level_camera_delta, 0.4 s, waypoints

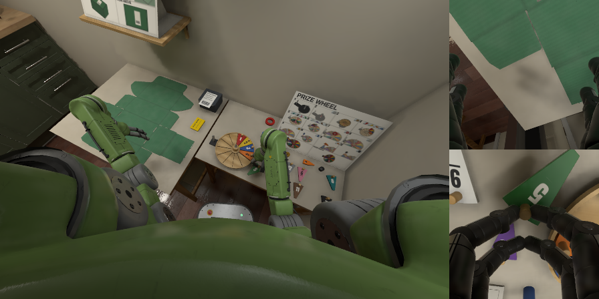R 186 736 272, 2 100 1, -96 2 27, 7, tips 19 -10 147, 18 13 147, -18 6 144, -18 -6 144. L -455 647 341, 0 100 0, 81 0 58, 126, tips 18 74 147, 18 -74 147, -18 -74 147, -18 74 147. Base. Camera 794, 0 90 43, 100 0 0

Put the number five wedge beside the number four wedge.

R478474501500576497493t500511496i500483493m500493497r500507497 L500500500 B500500500
